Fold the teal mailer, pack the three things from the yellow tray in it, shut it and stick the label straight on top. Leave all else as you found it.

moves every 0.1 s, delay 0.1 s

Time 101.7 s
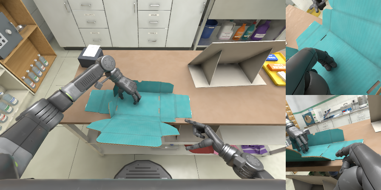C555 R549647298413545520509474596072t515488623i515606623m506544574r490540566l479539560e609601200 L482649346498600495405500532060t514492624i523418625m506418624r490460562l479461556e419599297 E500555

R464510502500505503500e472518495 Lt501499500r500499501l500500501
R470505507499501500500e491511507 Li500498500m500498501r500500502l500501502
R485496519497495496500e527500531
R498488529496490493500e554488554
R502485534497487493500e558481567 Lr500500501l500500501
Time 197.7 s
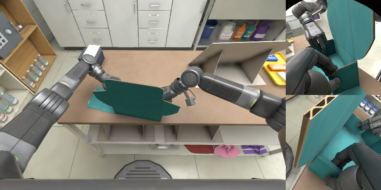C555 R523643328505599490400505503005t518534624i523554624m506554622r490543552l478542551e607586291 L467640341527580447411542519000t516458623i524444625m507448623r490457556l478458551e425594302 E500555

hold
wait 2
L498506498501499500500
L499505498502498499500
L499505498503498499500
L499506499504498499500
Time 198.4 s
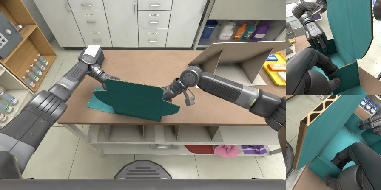C555 R523643328505599490400505503005t518534624i523554624m506554622r490543552l478542551e606586291 L468640341528581449411542518000t516458623i524445625m507448623r490457556l478458551e423595301 E500555

L499506499504498499500
L499505499504498500500
hold
L499506500501499500500
L499506500
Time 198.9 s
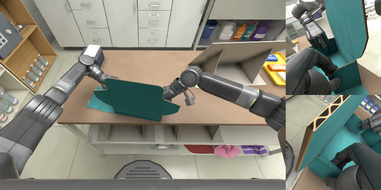C555 R523643328505599490400506503005t518534624i523554624m506554622r490543552l478542551e606586291 L468640341530584455411542519000t516458623i524445625m507447624r490457556l478458551e419597298 E500555

hold
L499505499
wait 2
R502514499495500501500
R502514499493500502500
R502514500492501502500
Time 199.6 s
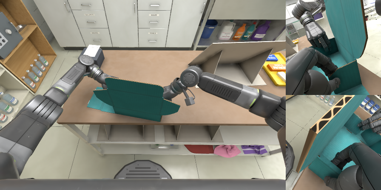C555 R523643328505599489400505503005t518534624i523554624m506554622r490543552l478542551e606586291 L468641341530584455411542518000t516458623i524445625m507447624r490457556l478458551e419597298 E500555

R502514500492501502500
R503514501492501502500 Lt496479490i495522488m498513491l500500499
R503514501492501502500
R504514501492502502500
R504514502492502502500 Lm500514491
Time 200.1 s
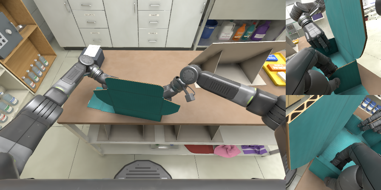C555 R522643328504598482400504502006t517533625i523554624m506554622r491543552l478542551e605587293 L468641341530584455411542518000t516458623i524445625m505447624r490457556l478458551e420597299 E500555

R504515502491502503500
R504515503491502503500
hold
R505515502
hold
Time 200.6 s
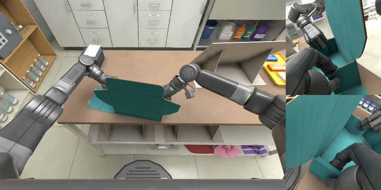C555 R522643329503597477400503502007t517531625i522553624m506554622r491543551l478542551e604587294 L468641341530584455411542518000t516458623i523445625m506447624r490457556l478458551e420597299 E500555

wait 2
R505510501498502503500
R504506499501503504500
R503503498504503506500
R503501497505503506500
R503500496507503506500
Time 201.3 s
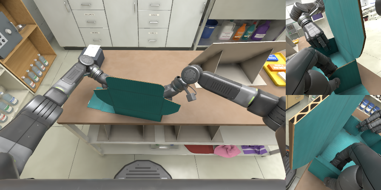C555 R523643328501599483400501503006t518532625i523554624m506554622r490543554l478542551e606587290 L468641341530584454411542518000t516458623i524445625m506447624r490457556l478458551e420597298 E500555

R503500496508502507500t498520493
R502501496509502507500t498519493
R502501496509502507500
R502500497509502507500t498517494
R502500497509502508500i499494498
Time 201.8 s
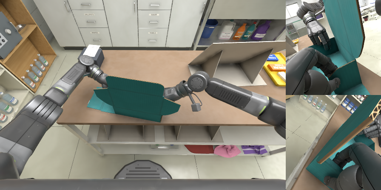C555 R523642327491600498400491504005t518534625i523555624m506554622r489544555l478542551e612588283 L468641341530584454411542518000t516458623i524445625m506447624r490457556l478458550e419597297 E500555

R502500497509502508500i499493497
R502500498508502508500
R501500498507502509500t498516495i499491497m500497499
R501500498507502509500e508501486
R501500499505501506500
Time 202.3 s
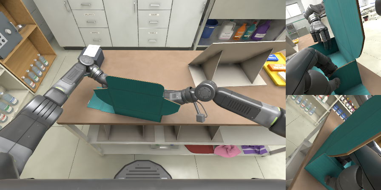C555 R523642327478597513403478505005t518536624i523556625m506555623r490543556l478542551e617589275 L468641341530584454411542518000t516458623i523445625m506447624r490457556l478458550e419597297 E500555

hold
Ri498489496m500495497
hold
hold
R499502499498499500500
R498503499495498500500
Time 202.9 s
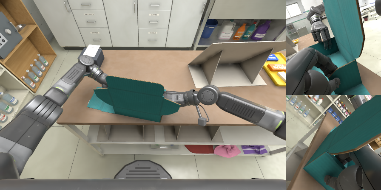C555 R524642327474595517404472505005t518536624i524556625m506556623r490543556l478542551e619589273 L468641341530584454411542518000t516458623i523445625m506447624r490457556l478458550e419597297 E500555

R498505498493498500500
R498506498493498501500
R499507498492498500500
R499509497491498500500
R499509497491498500500
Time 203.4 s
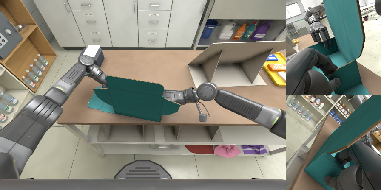C555 R523642327472596509404472505005t517535625i524556625m506555623r490544555l478542551e617590275 L468641341530584455411542518000t516458623i523445625m506447624r490457556l478458550e419597298 E500555

R499510497490497500500t501519493i498493497m500498499
R499511497490497500500
R499512497489498500500
R499512497489498500500
R499513497489498500500
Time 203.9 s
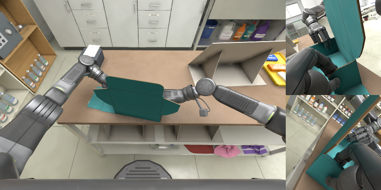C555 R523642326472596498404472504006t514535625i523557625m506555623r490543554l478542551e615591278 L468641341530584455411542518000t516458623i523445625m506447624r490457556l478458550e419597298 E500555

R499513497490498500500
hold
hold
R500509497494500500500t504522491i499490496m499496498r500500502 L499503499t495479490i495521489
R500505497t505529488i498487495m499493497 L498502499t495481491i496520490m499513491
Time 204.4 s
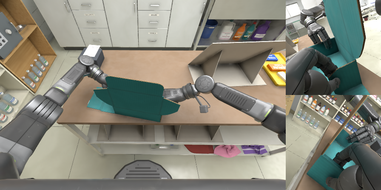C555 R523642326472596493404472503007t513534625i523557625m506555623r490543554l478542551e614591279 L468641341530584455411542518000t516458623i523445625m506447624r490457556l478458550e419597298 E500555

R499501497t505529487m499493496 L498500499
R499498497t505529487i498485494m500492496 Lt495482492i496519491m499512492
R501497501496497500500 L500499498501497500500
R503498505497494500500t504528488m500491496 L501499496501494500500t496483493
R505498507497493500500t502521492i498488495m499495498 L502500494501493499500i501519491
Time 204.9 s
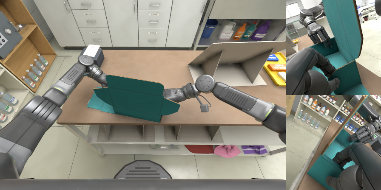C555 R524641325472596490404473503005t514536624i524557626m506555623r490544555l478542551e614591279 L468640340530584455411541517000t514458623i518445624m506447624r490457556l478458550e418598296 E500555

R504498507498493501500t502520493 L502501493500493499500
R505499507498493500500 L502501493500493500500
R505499508498493500500t502521492 L502500494501492500500i497517492
R505499508499493500500 L502500494501492500500e485506486
R505499507499493500500t502522491i497487495m500494497 L501500494500493499500i494514493m499511493
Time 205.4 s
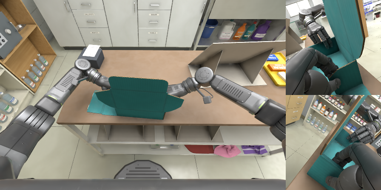C555 R526641330474595485404473492005t515536625i524557626m505555624r490544555l478542551e610591283 L469640338535584459409541506000t517460623i527446625m506448623r490457556l478458550e412602289 E500555

R504499505t502525490i497486494m500493496 Lt491480491i491512494m499509494
Rt502527488i496484493m500492495 L499500497
R500500499t501520492i497488495m500495497 Li495516492m500510493
Lt494482492i496518492m501512493
Rt501522492i499487495m500494497
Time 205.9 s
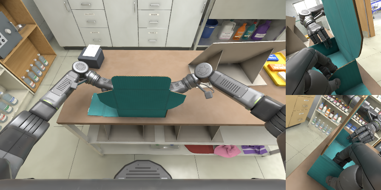C555 R528641332475595484405473486005t514536624i523557626m506555623r490544555l478542551e608591286 L470640337538584461409542501000t516459623i524445625m503448622r490457556l478458550e409603286 E500555

R499499499500500497500t501520492i499488495m500495497 L499500499501500500500t496490496i495509496m503507496
R499500499500501490500t502523491i498486495m500493497e499490508 L499498498502499500500t499498499i497500499m501499500
R499501500500501489500t501521492i497487495m499494497 L498497498t499499500i498499500m500498501
Rt502524490i497486494m499493496 L499495499502499499500t498500500i499498500m499498500
R500500499500500498500t502527489i497485494m499492496 L500493499503499499500i499500500
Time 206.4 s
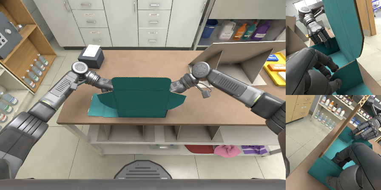C555 R528641332485598485402483487005t514536624i524557626m506555623r490543555l478542551e607588288 L470640336538585463409541500000t518461623i526444625m503448623r490457556l478458550e408603285 E500555

Rt502528488m500491496 L501490498504499500500t499500500i499499500m500499500
Ri497485494 L500485498505497502500t499504499i500495499m500495500
Ri496484493 L499477498507493505500t498508500i500492500m501491502r500500503l500501501
Rt502525490i497487495m499493497 L497473497508491508500t499506500i499494500m501493501l501503503
Rt501520492i498489496m499496498 L496474497506492509500t499507501i499494501m502492502r500501504l500501504
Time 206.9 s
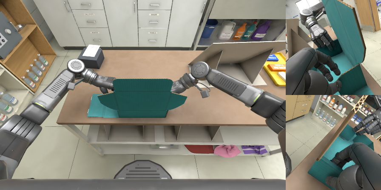C555 R528642332486598485402485487004t514536625i524556625m507555623r490544556l478542551e607588288 L470634336537588472408539499010t516466623i525439625m503442623r490457556l478458551e403602282 E500555

L493478499503493509500t500506501i499496500m502493501r500503506l501501503
L489482501501493509500t500506501i500495500m502493501l501500505
L485486501500494509500t500504500
L481489501500494509500t500505500i500495500m501495500r500500502l500500504
L479490502500494509500r500500502
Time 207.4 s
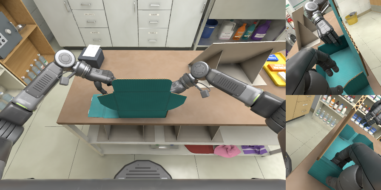C555 R528642332487598485402485487005t514536625i524556626m506555623r490544556l478542551e607588288 L465624337525595481403523488029t515475625i524431625m506431625r490460564l479461557e394597279 E500555

L478491502499494509500t500506500i500495500m500495500
L483494501499496507500t500504500
L491497500
hold
hold
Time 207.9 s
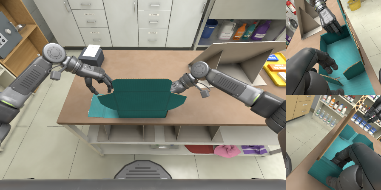C555 R528641332487598485402485487005t514536625i524556626m506555623r490544556l478542551e607588288 L455621338514597482403510480041t515481624i524425625m506425625r490460566l478461559e389591278 E500555

hold
Lt500504500i499495501m500504498
L500499499t500513501i497485502m499517488
Lt500523500i495478500m499529468
Lt500525498i493480498m500524459
Lt500519498i494484497m501512465
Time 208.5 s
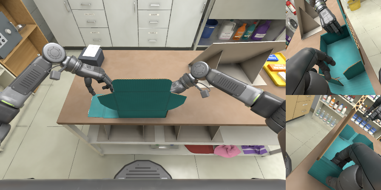C555 R528641332487598485402485487005t514536625i524556626m506555623r490544556l478542551e607588288 L455621338514597482403510480055t515498625i520406627m505450602r490460566l478461559e389591278 E500555

Lm501503485
Lm501501493
Lm500500496
Lm500500497
hold
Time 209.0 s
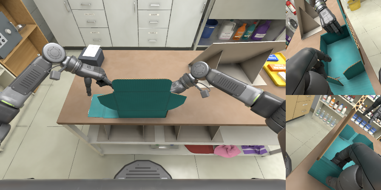C555 R528642332487598485402485487005t514536625i524556626m506555623r490544556l478542551e607588288 L455621338514597482403510480072t515512623i515394624m506456574r490460566l478461559e389591278 E500555

hold
hold
hold
hold
hold
Ri497488495
hold
hold
hold
hold
hold
hold
hold
hold
hold
hold
hold
hold
hold
hold
hold
Rt500520492
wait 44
Rt499520493
hold
hold
hold
hold
hold
hold
hold
hold
hold
hold
hold
hold
hold
hold
hold
hold
hold
hold
hold
hold
hold
hold
hold
hold
hold
hold
hold
hold
hold
hold
hold
hold
hold
hold
hold
hold
hold
hold
hold
hold
hold
hold
Rt500521492i497488495
hold
hold
hold
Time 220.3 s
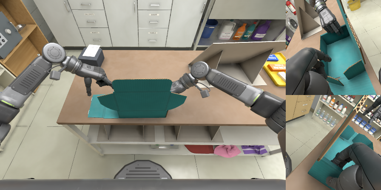C555 R528641332487598485402485487005t513535625i522556625m506555623r490544556l478542551e607588288 L455621338514597482403510480072t515512623i515394624m506457574r490460566l478461559e389591278 E500555

hold
hold
hold
hold
hold
hold
hold
hold
hold
hold
hold
hold
hold
hold
hold
hold
hold
hold
hold
hold
hold
hold
hold
hold
hold
hold
hold
hold
hold
Ri499489496
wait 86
Rt502521493i498488495m500495498
hold
hold
hold
hold
hold
hold
hold
hold
hold
hold
hold
hold
hold
hold
hold
hold
hold
hold
hold
hold
hold
hold
hold
hold
hold
hold
hold
hold
hold
hold
hold
hold
hold
hold
hold
hold
hold
hold
hold
hold
hold
hold
hold
hold
hold
hold
hold
hold
Rt501521492i499489496
hold
hold
hold
hold
hold
hold
hold
hold
hold
hold
Rt502521492i497488495
hold
hold
hold
hold
hold
hold
hold
hold
hold
hold
hold
hold
hold
hold
hold
hold
hold
hold
hold
hold
hold
hold
hold
hold
hold
hold
L491501509508507504500t500496501i500504501
L482504518516514507500
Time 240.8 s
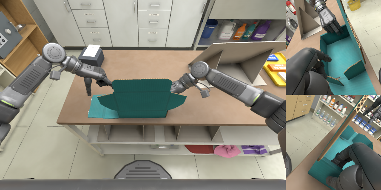C555 R528641332487598485402485487005t514536625i523556626m506555623r490544556l478542551e607588288 L455621338514597482403510480072t515512623i515394624m506457574r490460566l478461559e389591278 E500555

L479508521519517508500
L481513519519516507500t500498501i500501501
L486522514515513505500
L492531508511509503500
L502534500506505501500
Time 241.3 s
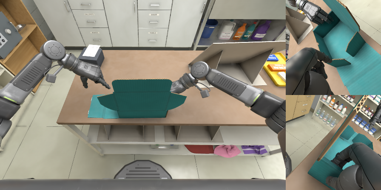C555 R528641332487598485402485487005t514536625i523556626m506555623r490544556l478542551e607588288 L446627348501600509400501507066t515508624i515398625m506457574r490460566l478461559e390590280 E500555

L511529493
L519518488e502508496
L525507486
L528500489
L530499493
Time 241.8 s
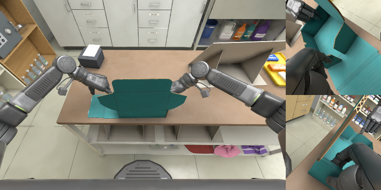C555 R528641332487598485402485487005t514536625i523556626m506555623r490544556l478542551e608588288 L452639346501599514401499512065t515507624i515399625m506457574r490460566l478461559e392595278 E500555

L529499500
Rt501521492i498489496m499494497 L528499506
L525499511
L520499512i499499500
L511499508
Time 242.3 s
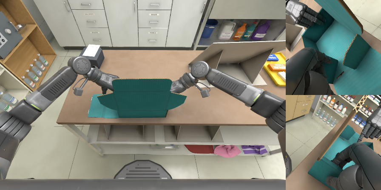C555 R528641332487598485402485487005t513536625i523557626m506555623r490543556l478542551e607588288 L466640347501599514401499512064t515507624i516399625m506457574r490460566l478461559e399598283 E500555

hold
Rt501523491i498487495m500493496
Rt502526489i498486494m500491495
Rt502528487i498484493
hold
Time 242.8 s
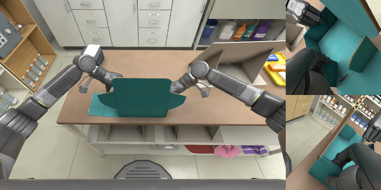C555 R528641332486598485402484487005t513536625i522557626m506555623r490543556l478542551e607588288 L469640349501599514401499512064t515507624i515400626m506457574r490460566l478461559e402598286 E500555

Li500497499
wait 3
Li499497498
L498499498i499496498
L489498491
L478498484
L468499486i500495498
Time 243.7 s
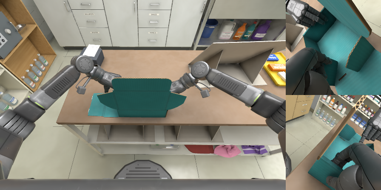C555 R528641332486598485402484487004t514536624i523556626m506555623r490543556l478542551e607588288 L466639347501599514401499512064t515507624i515401626m506457574r490460566l478461559e400598284 E500555

L464499491498500500500i500497499
L466500487492504499500i500498500
L475501480486507499500
L492501479485508499500
Rt500521492i498488495m500494497 L510500483488506500500
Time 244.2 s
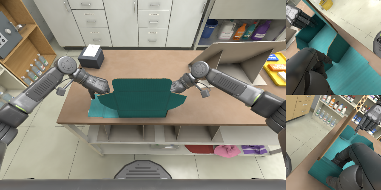C555 R528641332487598485402485487004t514536624i523556626m506555623r490543556l478542551e608588288 L451640339503600501402503518064t515507624i515399625m506457574r490460566l478461559e392595278 E500555

Rt500520492i498489495m500495497 L523500492493504500500
L528499499
Ri498489496 L529499499
L528499494
L525499489
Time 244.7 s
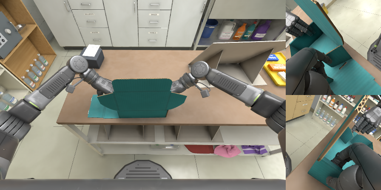C555 R528641332487598485402485487005t513536624i523556625m507555623r490544556l478542551e607588288 L463640335503600492403505522064t515507624i515400625m506457574r490460566l478461559e398597283 E500555

L520499486
L511499490i501499500
hold
hold
hold
Rt501522492 L500499499
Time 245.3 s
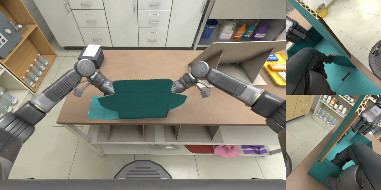C555 R528641332487598485402485487005t513535624i523556625m507555623r490544556l478542551e607588288 L470640332503600492403505522064t515507624i515399625m506457574r490460566l478461559e400599283 E500555

Rt502525490i498488495m499493497 Li500499500
Rt502528488i498487494m499492496
Rt501521492i498490496m499495498 Li500498500
hold
hold
Rt502523492 Li500498499
